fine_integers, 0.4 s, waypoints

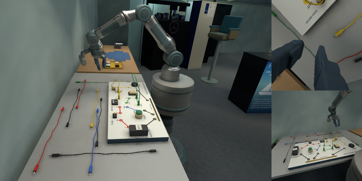R 568 183 192, -5 -34 -94, 65 71 -29, 26. Base. Camera 56 1347 629, 17 -88 -44, -97 -22 7
56819,18272,19165,10525,28304,-5296,2642,0,0,0

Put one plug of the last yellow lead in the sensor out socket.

57083,18900,17099,3633,29883,-7525,2642,57,-103,1
